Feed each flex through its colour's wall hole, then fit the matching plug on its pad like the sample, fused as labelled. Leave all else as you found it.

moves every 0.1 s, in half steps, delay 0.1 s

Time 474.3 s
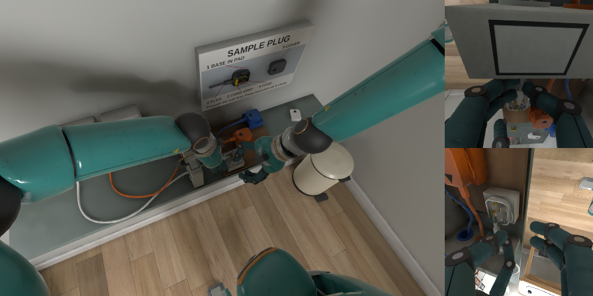C561 R518639310454589505548530418030t500476645i512523646m488523647e581523300 L502644318523595519458492591002t500512646i512495647m488492646e440555261

R498500493
R501500498498500499500
hold
hold
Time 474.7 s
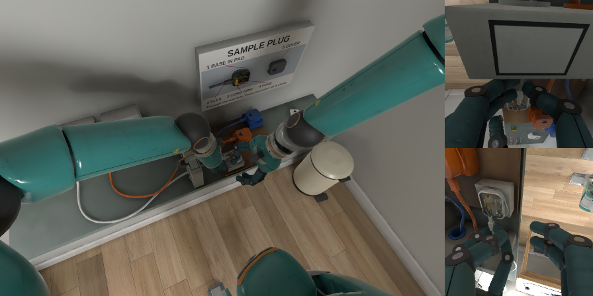C561 R517639309456590501549525417030t500476645i512523646m488523647e578522299 L502644318523595519458492591002t500512646i512495647m488492646e440555261

R495506509 L500504500
R492512517e499516512 L498508499
R491516521 L498512499499500502500
R491516524 L501510498
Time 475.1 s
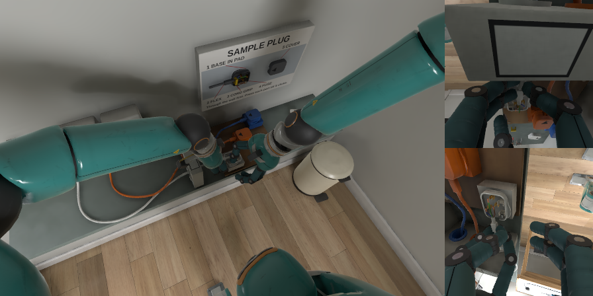C561 R516640311456590501549525417030t500476645i512523646m488523647e577524300 L502645318523595519458492591002t500512646i512495647m488492646e440556261

R493516522 L501508498
R494512518
R496508512
hold
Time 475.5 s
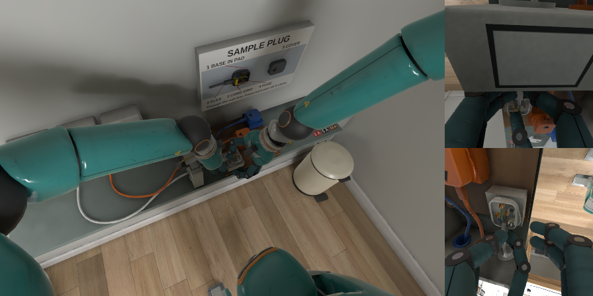C561 R514643315456590501549525417030t500476645i512523646m488523647e576527302 L502646318522596519458492591002t500512646i512495647m488492646e441556261

hold
hold
R500508500 L500500500498502499500
R502516501501500498500 L499500502
R502518501
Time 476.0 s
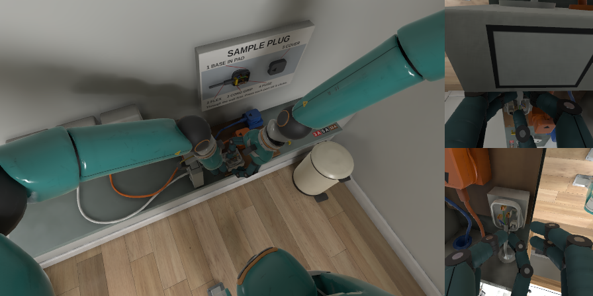C561 R514644316456590501549525417030t500476645i512523646m488523647e576528302 L502646318522596518459492591002t500512646i512495647m488492646e441556261

R500512500
R500512500 L500498500
R500512500
hold
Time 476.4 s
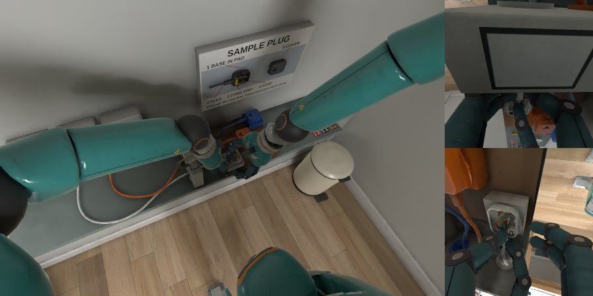C561 R514647316457590502549526417029t500476645i512523646m488523647e575530304 L502646318523596518459493591002t500512646i512495647m488492646e441557261

R501510498 Li500520489
Rt500499501 Lt500480490i500513493m500514494
Lt500493497i500500498m500502498
Lt500503500i500491500m500494500
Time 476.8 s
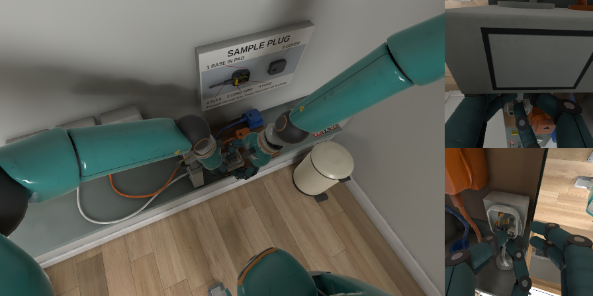C561 R514647316456590503549526417029t500476645i512523646m488523647e575530304 L502646318523596518459493591002t500512646i512495646m488491646e441557261

Lt500505500i500490500m500493500
Rt500499502 Li500490500m500493500
Li500495500m500496500
Lm500499500
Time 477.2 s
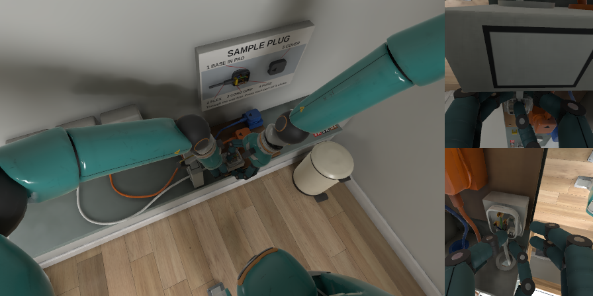C561 R514647316456590503549526417029t500476645i512523646m488523647e576530304 L502646318523596518459493591016t500517646i512484646m488484646e440557261

Li500501500
R500514500t500498501 Lt500499500
R500522500
R503526500
R503530500
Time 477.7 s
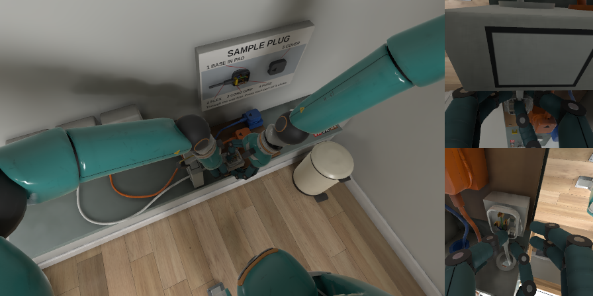C561 R514648316456590503549527417029t500477645i512523646m488523647e576531305 L502646318523596518459492591015t500517646i512485646m488484646e440557261

R503532500
hold
hold
Rt500497503
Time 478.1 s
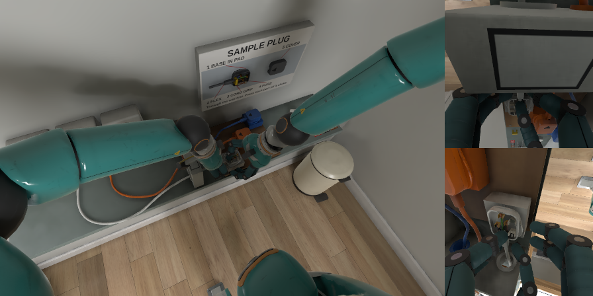C561 R514648316455589504549529418029t500477644i512523646m488523647e577532305 L502646318523596518459493591015t500517646i512485646m488484646e440557261

hold
R504528498
L498498506
L497496508
Rt500497504
hold
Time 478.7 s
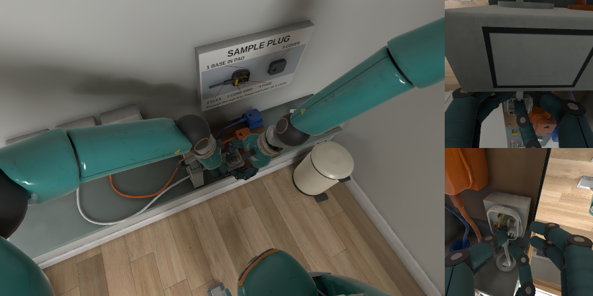C561 R514648316455589504549529418029t500476644i512523646m488523647e577532306 L502646318523596518459493591015t500516646i512485646m488484646e440557261

hold
Rt500496503
R501524498
R501508498
R501492498 L498496503
R500478500 L499484502
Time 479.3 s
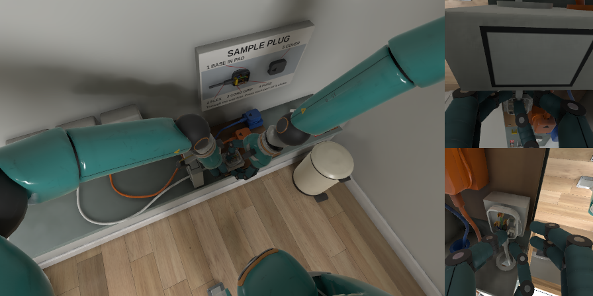C561 R514648316455589504549528417030t500475646i512523646m488523647e577531305 L502646318523596518459493591015t500516646i512485646m488484646e440557261

R503472502497502498500t500507499i500495500m500494499e501474483 L500478500
R512478504495510496500t500510498m500494500e513482490 L501480498
R519488508492518497500e515492497 L501486498
R520492510492524497500t500505498i500499500m500499500e521492499 L500484497499500502500t500505500i500495501m500495501
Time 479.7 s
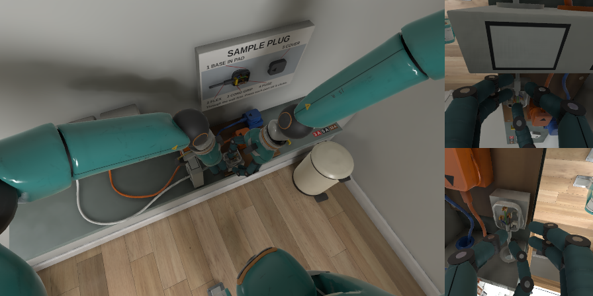C561 R515643316457590503547525415024t500479647i512520646m488519646e577526302 L502642318523596518459492591015t500516646i512485646m488484646e440555260

R524496511492526494500t500508497i500495499m500495499e523498503 L492474478493500505500t500508500i500492501m500493501
R527496514492530494500t500501500i500498500m500499500e526496503 L484456462494500508500i500493500m500493500
R530498516492534494500e528498504 L474446449491500511500
R532500518492534494500t500497501e523500503 L464442439487500513500
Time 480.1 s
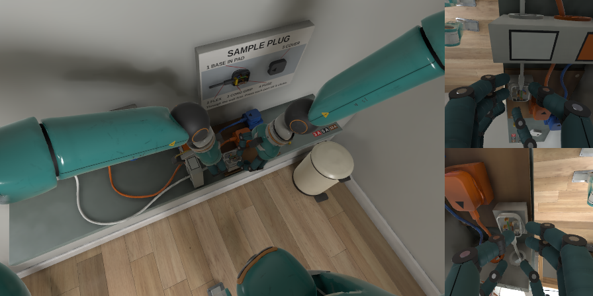C561 R521641319461592506532519407012t500486644i512516646m488515646e582525302 L500635314520597516459493591027t500523646i512479647m488479647e439549258

R534500519491534493500e522500502 L451448433487498513500i500499500
R534504519491536493500t500499500e520502503 L439462432487498513500
R532506520491536493500e521504506 L429476432486498514500
R531506519492534494500e518506506 L430484434486500514500
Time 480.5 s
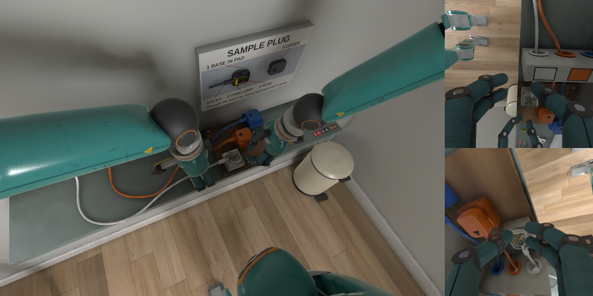C561 R528640323468594509507512401016t500483646i512516646m488516647e587525302 L490624300510599508459496591030t500524646i512477646m488477646e433538247

R532506520492534494500 L435490441490500513500
R534504519492534494500e516504502 L446490452493500509500
R532506518489536494500e521510506 L465496470492500507500
R531508519489534494500e521514509 L487500490
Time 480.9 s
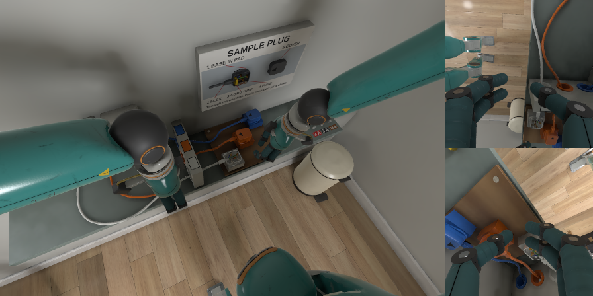C561 R535641328475596511482507402016t500483646i512516646m488516647e591525303 L475621287501600501458499591030t500524646i512477646m488477646e425535237

R532510520491534493500e523514510
R532508520492534494500e525516510 L502504501500500500500
R532506520492534494500e525518510
R532506520492534494500e525520510
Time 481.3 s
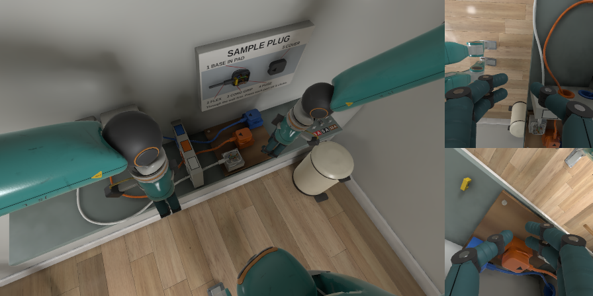C561 R542643332482598510457501410016t500483646i512516646m488516647e596529305 L474621286500600499458500591030t500524646i512477646m488477646e425535236

R534508519491534493500e524522511 L500502500
R531506522491534493500e525522510
R532508520491534493500e525524510
R532506520492536494500e524524509
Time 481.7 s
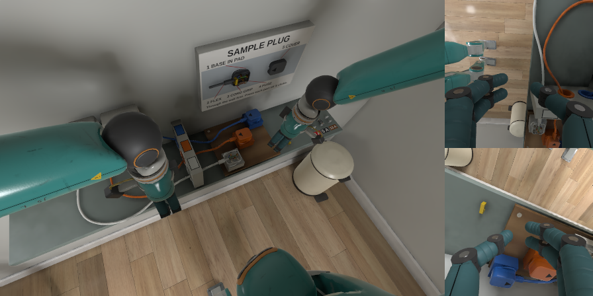C561 R550644337490599507433498426016t500483646i512516646m488516647e604534308 L474621286500600500458500591030t500524646i512477646m488477646e425535236

R535510520492536494500e523528510
R534508522492534494500e521526509
R531508522492534494500e521528509
R532508520492534494500e521528509
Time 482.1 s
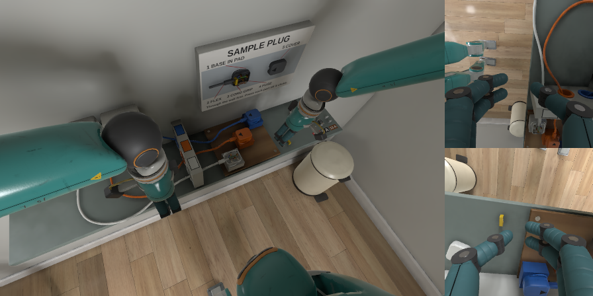C561 R557645341495600503418498443016t500483646i512516646m488516647e607538309 L474621286500600500458500591030t500524646i512477646m488477646e425535236

R524504514494524495500e513518506
Re503508502
R502500501
hold
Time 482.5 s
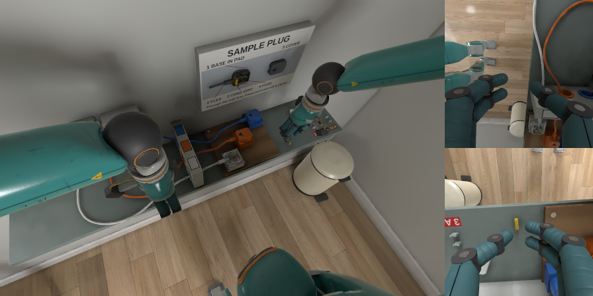C561 R562646343499600499409498458016t500483646i512516646m488516647e611542310 L474621286500600500458500591030t500524646i512477646m488477646e425535236

hold
hold
hold
L500502497
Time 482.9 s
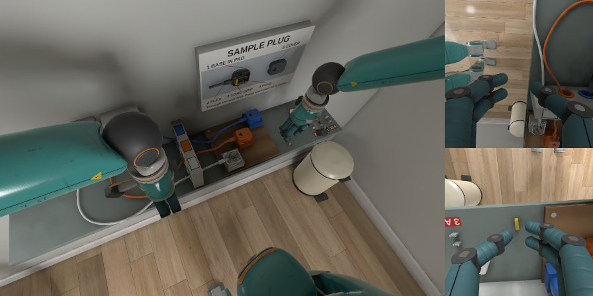C561 R562646343499600499409498458016t500483646i512516646m488516647e611542310 L474621286500600500458500591030t500524646i512477646m488477646e425535236

hold
L501502498
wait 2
R502518501501498498500e502518507
R502534501501496496500e503532512
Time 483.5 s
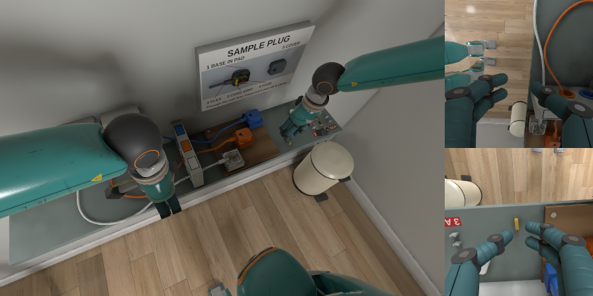C561 R562646343499600499409498458016t500483646i512516646m488516647e611542310 L474621285500600500458500591030t500524646i512477646m488477646e425535236

R504536501500496497500e501532511
R502528501500496500500e501526508
R499520502e503520505
R501520498e502520507
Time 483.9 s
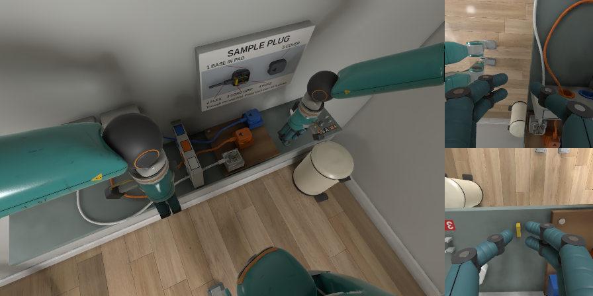C561 R562653344500600500411500455016t500483646i512516646m488516647e611548312 L474621285500600500458500591030t500524646i512477646m488477646e425535236

R500510500e503512502
hold
hold
hold
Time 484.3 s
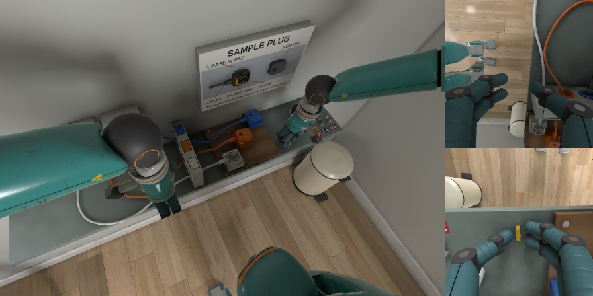C561 R562655344500600500411500455016t500483646i512516646m488516647e612551313 L474621285500600500458500591030t500524646i512477646m488477646e425535236

hold
Rt500505500i500496500m500495500
hold
Rt500505500i500495500m500495500
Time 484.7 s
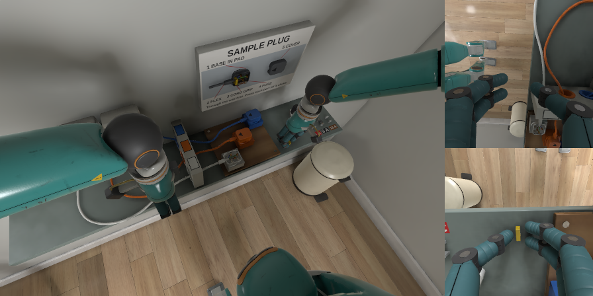C561 R562655344500600500411500455010t500486646i512514646m488513647e612551313 L474621285500600500458500591030t500524646i512477646m488477646e425535236

Rt500501500i500498500m500499500
Rt500504498i500498499m500497499
Rt500501500i500498500m500498500
Rt500503499m500498499
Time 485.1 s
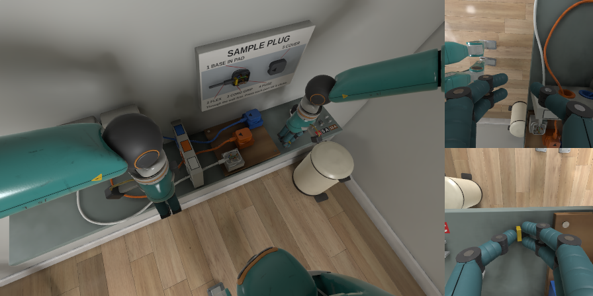C561 R562655344500600500411500455005t500489645i512512646m488511646e612551313 L474621285500600500458500591030t500524646i512477646m488477646e425535236

Rt500503499i500498499m500497499
R500496500i500498499
R500490500t500504499i500497499
R500480500
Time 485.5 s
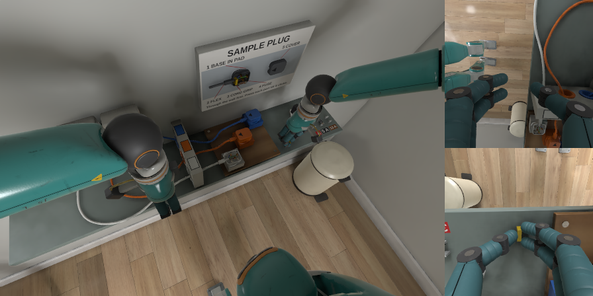C561 R562655344500600500411500455003t500490645i512511646m488510646e612551313 L474621285500600500458500591030t500524646i512477646m488477646e425535236

R500468500
R500470500m500497499
hold
R502498501
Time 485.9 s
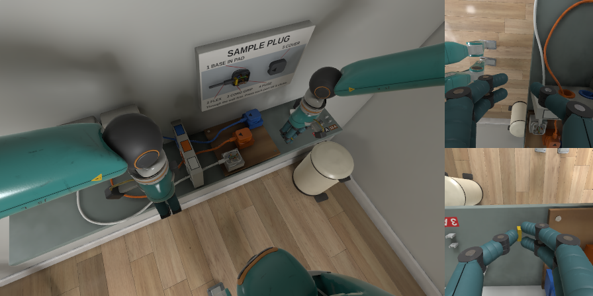C561 R562649344500600500411500455002t500491645i512511646m488510646e613548311 L474621285500600500458500591030t500524646i512477646m488477646e425535236

hold
hold
R470492486
R438486472500498500500
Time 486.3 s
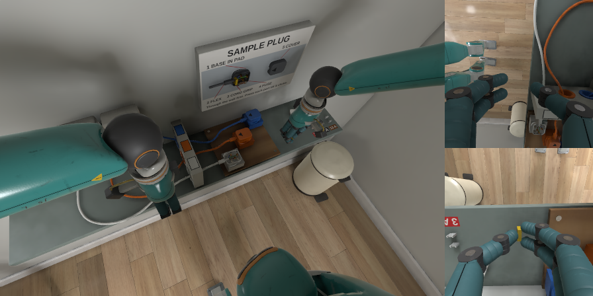C561 R562649344500600500411500455002t500490645i512511646m488509646e614548311 L474621285500600500458500591030t500524646i512477646m488477646e425535236

R419482464
R414482463500498500500
R413480462500498503500
R413480462500498503500
